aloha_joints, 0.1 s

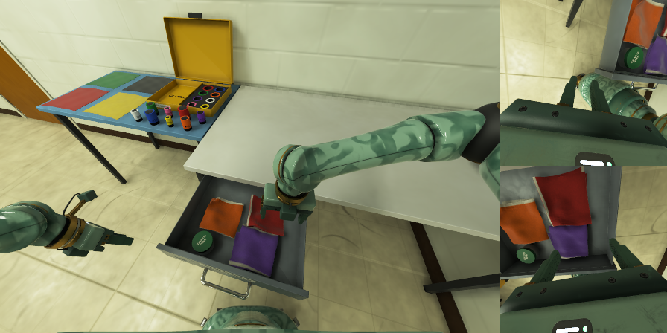R joints 102 29 -107 124 109 -90 131, 373 -87 864, 0 0 -100, -14 -99 0, 91. L joints 92 96 -116 127 96 -52 24, 332 361 802, 17 -33 -93, -32 -91 26, 26. Torso joints 267. Base. Head 0 49. Camera 174 0 1299, 66 0 -75, 0 -100 0
[1.614, 1.684, -2.016, 2.224, 1.679, -0.906, 0.423, 0.23, 1.788, 0.503, -1.867, 2.167, 1.897, -1.575, 2.281, 0.83, 0.267, 0.000, 0.000, 0.000, 0.000, 0.849]

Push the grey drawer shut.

[1.582, 1.686, -2.056, 2.258, 1.560, -0.830, 0.462, 0.23, 1.814, 0.663, -1.871, 2.243, 1.920, -1.600, 2.209, 0.83, 0.267, 0.000, 0.000, 0.000, -0.002, 0.849]
